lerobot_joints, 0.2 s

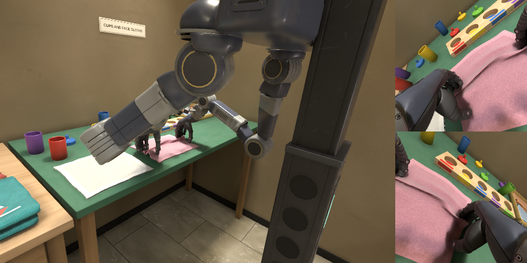R joints 11 11 -12 102 3 -78 3, 490 -188 19, -5 5 -100, 100 0 -5, 58, tips 15 10 124, 21 84 126, 4 83 125, -13 84 122, -28 86 109. L joints 23 51 -88 92 20 -78 71, 493 14 19, -5 -4 -100, -100 0 5, 58, tips 15 -10 124, 21 -84 125, 4 -83 125, -13 -84 122, -28 -86 109. Torso joints 574. Base. Camera -192 569 417, 59 -74 -33, -77 -64 7
{"right_j1.pos": 11.2, "right_j2.pos": 10.8, "right_j3.pos": -12.4, "right_j4.pos": 102.3, "right_j5.pos": 3.4, "right_j6.pos": -78.4, "right_j7.pos": 3.2, "right_grip.pos": 61, "right_thumb_x.pos": 15.0, "right_thumb_y.pos": 10.5, "right_thumb_z.pos": 124.4, "right_index_x.pos": 20.6, "right_index_y.pos": 84.0, "right_index_z.pos": 125.5, "right_middle_x.pos": 3.7, "right_middle_y.pos": 83.1, "right_middle_z.pos": 125.1, "right_ring_x.pos": -12.8, "right_ring_y.pos": 83.8, "right_ring_z.pos": 121.7, "right_little_x.pos": -27.9, "right_little_y.pos": 85.6, "right_little_z.pos": 109.1, "left_j1.pos": 23.1, "left_j2.pos": 50.7, "left_j3.pos": -87.9, "left_j4.pos": 92.0, "left_j5.pos": 19.6, "left_j6.pos": -77.9, "left_j7.pos": 70.5, "left_grip.pos": 61, "left_thumb_x.pos": 14.9, "left_thumb_y.pos": -10.2, "left_thumb_z.pos": 124.3, "left_index_x.pos": 21.0, "left_index_y.pos": -83.8, "left_index_z.pos": 124.9, "left_middle_x.pos": 4.2, "left_middle_y.pos": -83.1, "left_middle_z.pos": 125.3, "left_ring_x.pos": -12.7, "left_ring_y.pos": -83.7, "left_ring_z.pos": 121.9, "left_little_x.pos": -27.6, "left_little_y.pos": -86.1, "left_little_z.pos": 108.9, "t1.pos": 574.4, "forward.pos": 0.0, "left.pos": 0.0, "turn_left.pos": 0.0}

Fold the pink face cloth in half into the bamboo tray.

{"right_j1.pos": 11.2, "right_j2.pos": 10.9, "right_j3.pos": -12.3, "right_j4.pos": 102.1, "right_j5.pos": 3.4, "right_j6.pos": -78.6, "right_j7.pos": 3.3, "right_grip.pos": 59, "right_thumb_x.pos": 15.1, "right_thumb_y.pos": 10.5, "right_thumb_z.pos": 124.4, "right_index_x.pos": 20.4, "right_index_y.pos": 82.9, "right_index_z.pos": 125.5, "right_middle_x.pos": 3.7, "right_middle_y.pos": 80.6, "right_middle_z.pos": 125.3, "right_ring_x.pos": -12.7, "right_ring_y.pos": 84.0, "right_ring_z.pos": 121.7, "right_little_x.pos": -27.8, "right_little_y.pos": 85.6, "right_little_z.pos": 109.1, "left_j1.pos": 22.9, "left_j2.pos": 50.8, "left_j3.pos": -87.6, "left_j4.pos": 91.5, "left_j5.pos": 20.0, "left_j6.pos": -77.7, "left_j7.pos": 70.3, "left_grip.pos": 60, "left_thumb_x.pos": 14.9, "left_thumb_y.pos": -9.9, "left_thumb_z.pos": 124.0, "left_index_x.pos": 21.1, "left_index_y.pos": -83.7, "left_index_z.pos": 124.9, "left_middle_x.pos": 4.1, "left_middle_y.pos": -81.6, "left_middle_z.pos": 125.2, "left_ring_x.pos": -12.7, "left_ring_y.pos": -83.9, "left_ring_z.pos": 122.0, "left_little_x.pos": -27.8, "left_little_y.pos": -85.3, "left_little_z.pos": 109.6, "t1.pos": 574.2, "forward.pos": 0.0, "left.pos": 0.0, "turn_left.pos": 0.0}
